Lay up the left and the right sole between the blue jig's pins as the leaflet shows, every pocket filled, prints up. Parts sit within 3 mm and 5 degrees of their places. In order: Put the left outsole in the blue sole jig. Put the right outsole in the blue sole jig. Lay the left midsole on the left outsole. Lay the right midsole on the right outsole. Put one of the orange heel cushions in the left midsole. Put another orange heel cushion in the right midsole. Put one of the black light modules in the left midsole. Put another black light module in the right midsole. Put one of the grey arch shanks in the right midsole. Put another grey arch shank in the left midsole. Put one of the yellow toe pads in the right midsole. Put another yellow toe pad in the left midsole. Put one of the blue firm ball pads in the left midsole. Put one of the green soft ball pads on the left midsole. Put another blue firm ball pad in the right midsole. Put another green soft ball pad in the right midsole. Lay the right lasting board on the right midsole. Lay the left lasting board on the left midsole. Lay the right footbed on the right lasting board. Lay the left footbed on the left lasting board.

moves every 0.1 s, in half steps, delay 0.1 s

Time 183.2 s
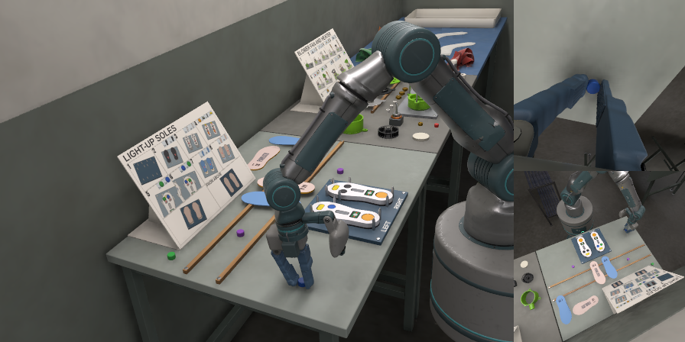C528 R512700479516598494593483467020e569571496

R502472499
R503444503
R511430519
R519434540
R533448573
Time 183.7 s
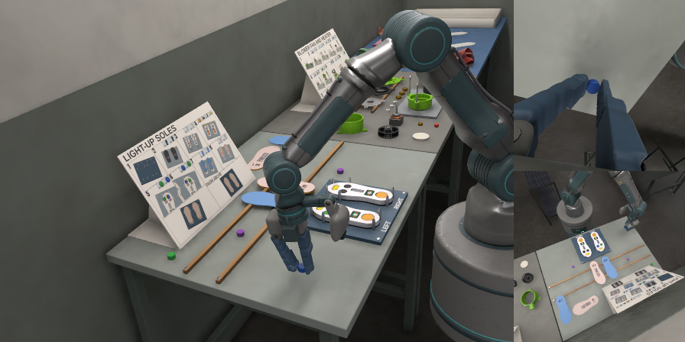C528 R513689482516599494593483467020e575566498

R543466603
R551482620
R552494622
R554498621
R554500621
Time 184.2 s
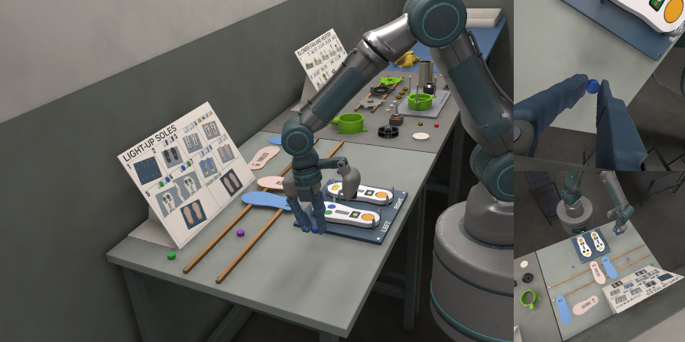C528 R525683511516598493593483467020e587558510

R552500622
R552498622504498499500
R552498622
R553500621
R553500621
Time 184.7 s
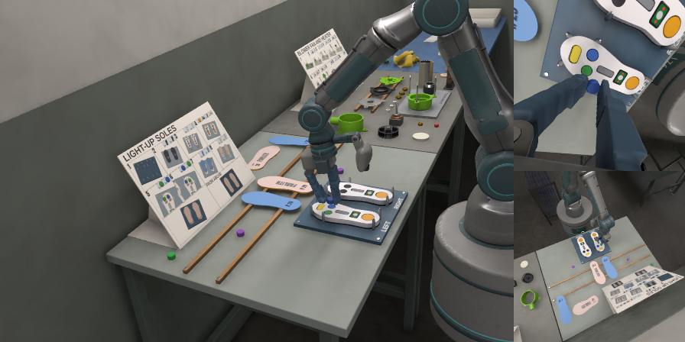C528 R539683543516598493593483467020e594556522

R551502616
R543508599
R533514577
R520520546
R509520520
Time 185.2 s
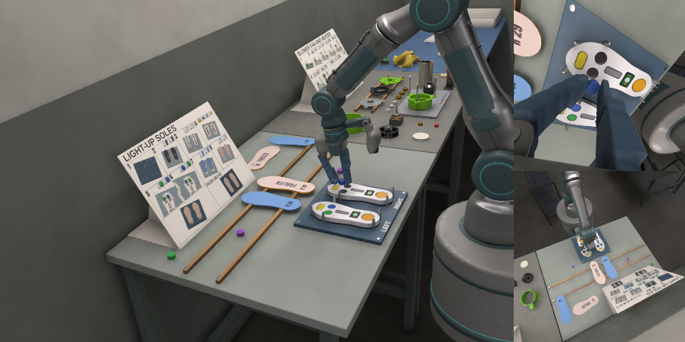C528 R550686569516598493593482467020e597557533

R504512505
hold
hold
hold
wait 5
R502500499499500496500
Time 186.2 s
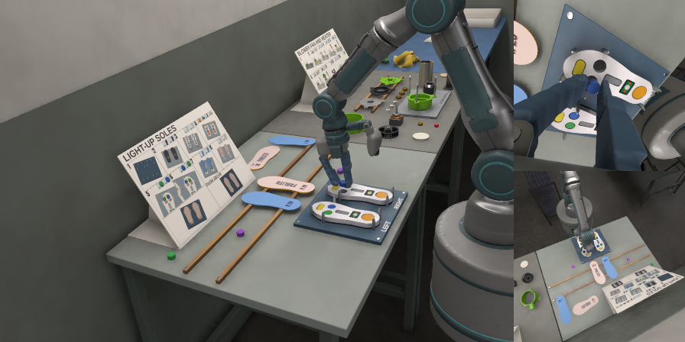C528 R551688571517598494593483467020e596558535

R501504497497500492500
R499506496495500491500
R499506498
R502508499
R502506499
